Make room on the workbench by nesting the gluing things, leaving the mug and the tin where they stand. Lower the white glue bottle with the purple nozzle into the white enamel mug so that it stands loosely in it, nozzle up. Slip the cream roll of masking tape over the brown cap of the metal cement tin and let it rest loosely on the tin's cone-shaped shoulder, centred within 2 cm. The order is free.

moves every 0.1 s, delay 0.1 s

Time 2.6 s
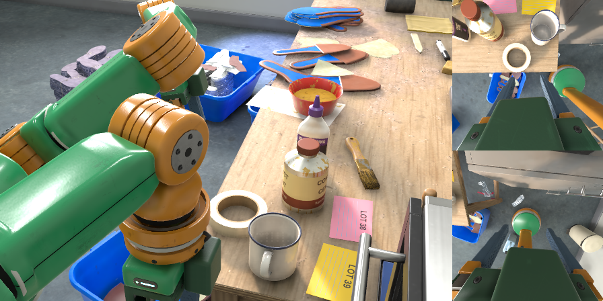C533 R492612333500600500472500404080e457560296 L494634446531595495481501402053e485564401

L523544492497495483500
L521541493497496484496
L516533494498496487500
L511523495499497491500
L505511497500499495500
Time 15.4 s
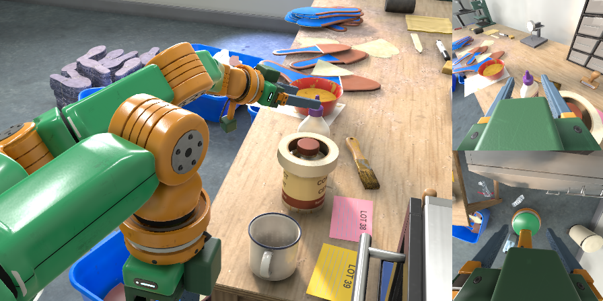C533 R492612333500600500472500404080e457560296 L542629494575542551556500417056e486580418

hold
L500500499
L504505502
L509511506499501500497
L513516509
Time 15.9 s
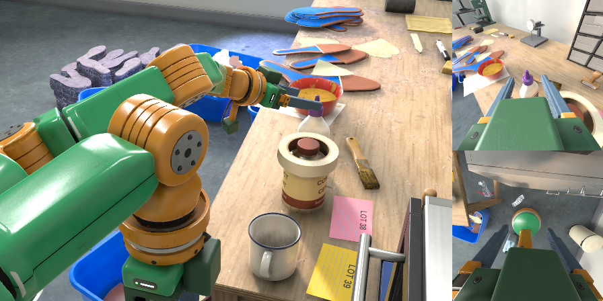C533 R492612333500600500472500404080e457560296 L544631495575542551556500417053e485583420

L514517510500500500497
L512515508
L509511506
L504505503
L501501501
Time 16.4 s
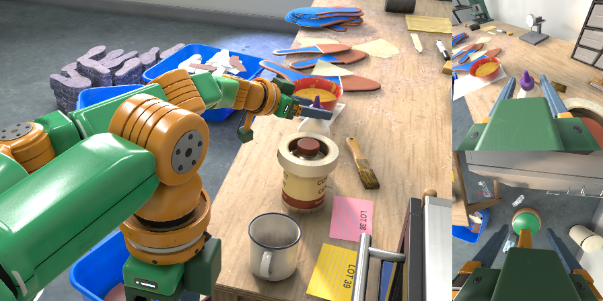C533 R492612333500600500472500404080e457560296 L550638499575543551556500417050e483593426

hold
hold
hold
L498499498500500500460
L498499498500500500460
L498499498500500500460
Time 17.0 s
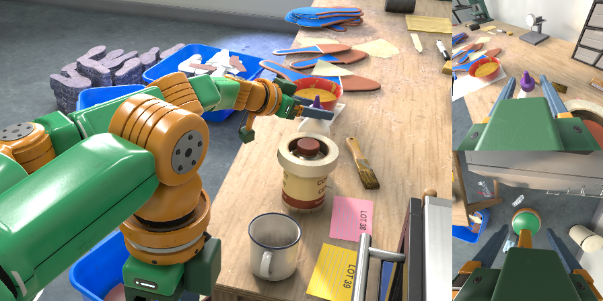C533 R492612333500600500472500404080e457560296 L550639500575543551556500417034e482595427

L498499498500500500471
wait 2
L498493498
L498482498500502500500
L498468497500503499500
L498454497501504499500
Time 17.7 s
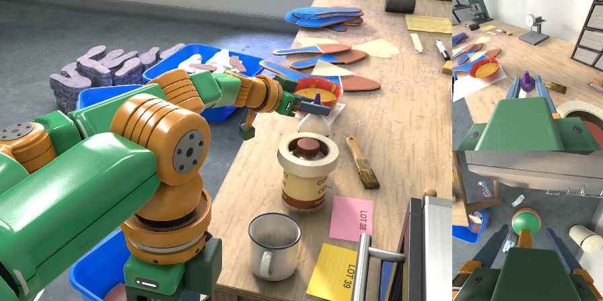C533 R492612333500600499472499404080e457560296 L550634500575544549554499416029e482590427

L497446497501504499500
L497443495501505498500
L492448489501507498500
L484454479501511499500
L475464468501513499500
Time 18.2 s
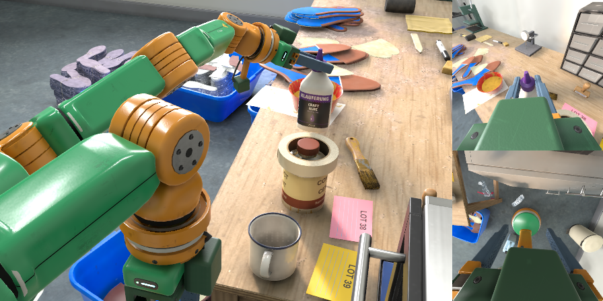C533 R492612333500600499472499404080e457560296 L548608496580544540545499411029e479574424

L468476460501515499500
L465485455501516499500
L464489454500517499500
L464492455500518500500
L463496454500518500500
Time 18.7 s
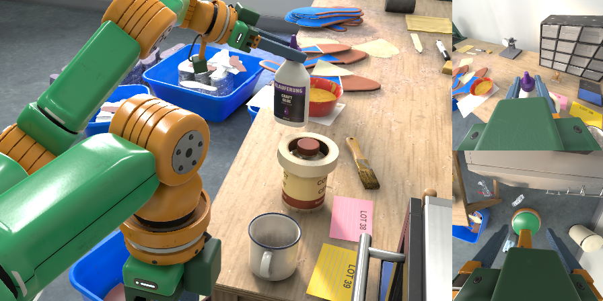C533 R492612333500600499472499404080e457560296 L531598475589542519521500402029e472557415

L463502453500519500500
L465510454500520500500
L466518456500520500500
L468524460500519500500
L473524466500517500500
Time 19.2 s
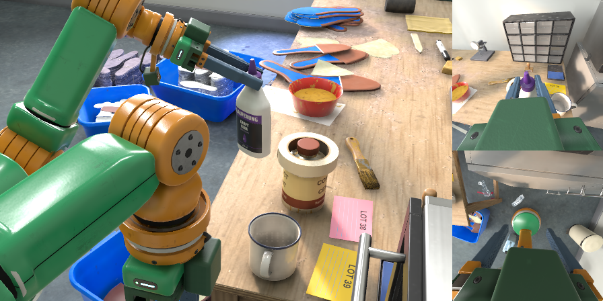C533 R492612333500600499472499404080e457560296 L513603452590542490489500401029e466553415

L479520474500514500500
L487513483500509500500
L493506491
hold
hold
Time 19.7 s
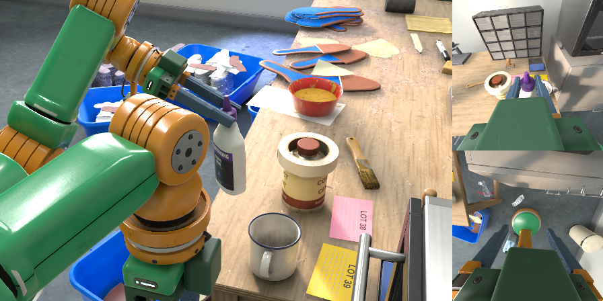C533 R492612333500600500472500404080e457560296 L506610443587542475473499404029e465555418

hold
L507499492500500501500
L515499484
L522499475501501501500
L526499471501501501500
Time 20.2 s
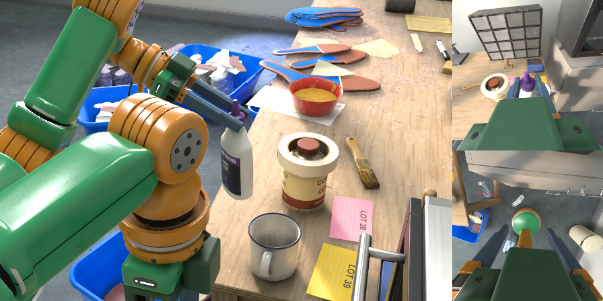C533 R492612333500600499472499404080e457560296 L512611438587544475473500404029e468553412

L527499470501500502500
L526499471500500502500
L521504475
L516510481500501501500
L508517489
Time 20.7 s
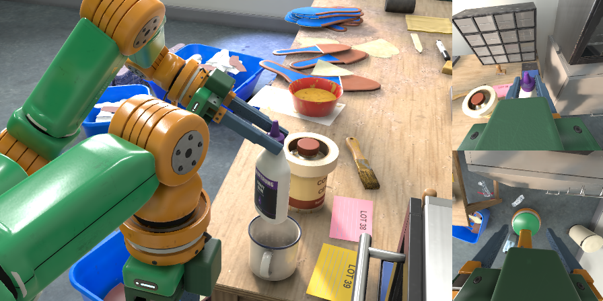C533 R492612333500600499472499404080e457560296 L526613424585546475473499404029e474553400

L501521496
L498528499
L498533500
L498535499
L498533499
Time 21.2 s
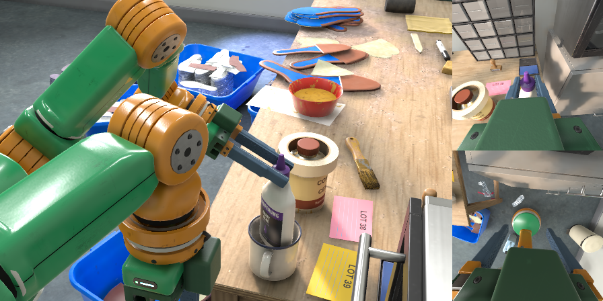C533 R492612333500600500472500404080e457560296 L527629424585546475473499404029e480561407

L497526499
L497517499
L498508499
hold
hold
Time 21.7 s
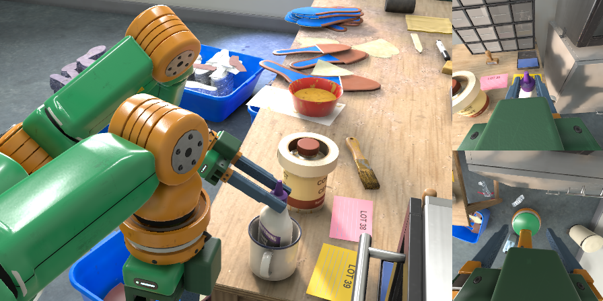C533 R492612333500600500472500404080e457560296 L527637424585547475473499404029e482566411

hold
L498499499500500500519
hold
hold
hold
L497495501
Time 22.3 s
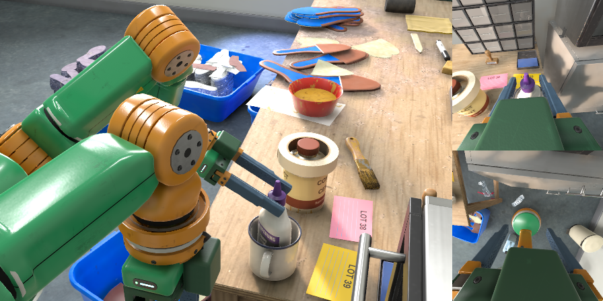C533 R492612333500600500472500404080e457560296 L526637424585547475473499404048e482566411

L492485502
L486475503
L482468504500500499503
L480464505500500499508
L478461506
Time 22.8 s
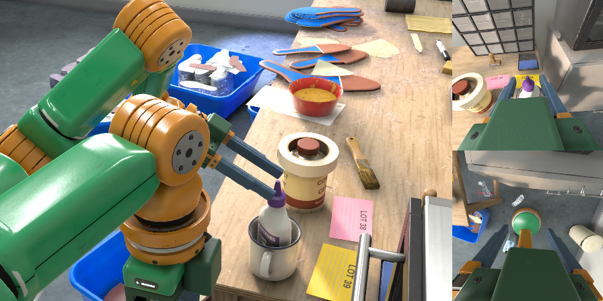C533 R492612333500600499472499404080e457560296 L521626425585547476473500404056e477558407

L479463506500500500504
L483470505
L489481503
L494491500499500499500
hold
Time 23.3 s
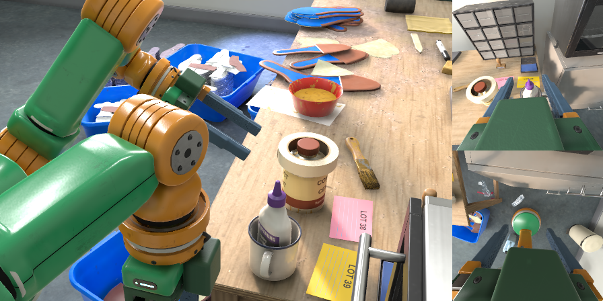C533 R492612333500600500472500404080e457560296 L512611428585548476473500404060e472552403

hold
hold
hold
hold
L499500500
hold
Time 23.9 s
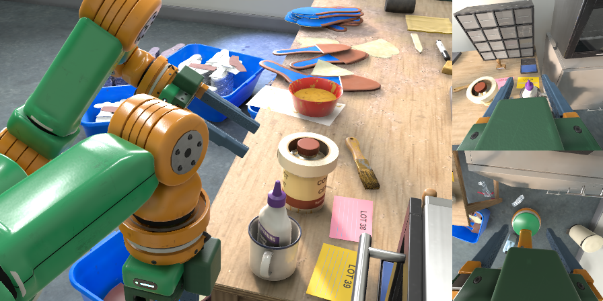C533 R492612333500600500472500404080e457560296 L512611428585547476473499404060e472552403

hold
hold
hold
hold
hold
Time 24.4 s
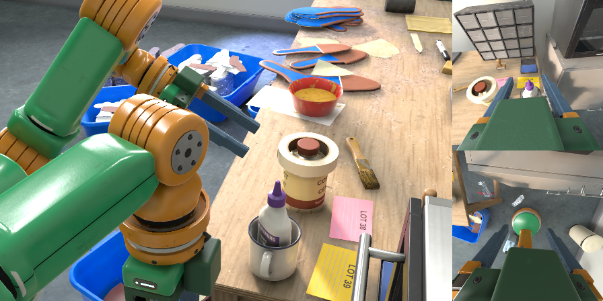C533 R492612333500600500472500404080e457560296 L512611428585547476473499404060e472552403

hold
hold
hold
hold
hold
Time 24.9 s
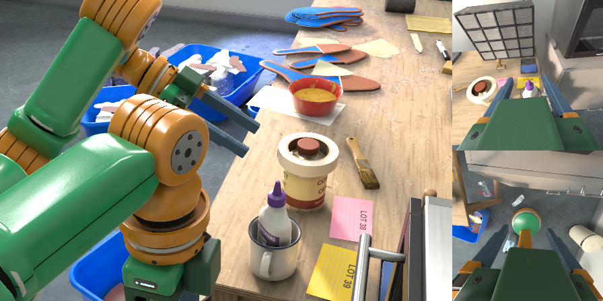C533 R492612333500600500472500404080e457560296 L513611428585547476473499404060e472552403

done
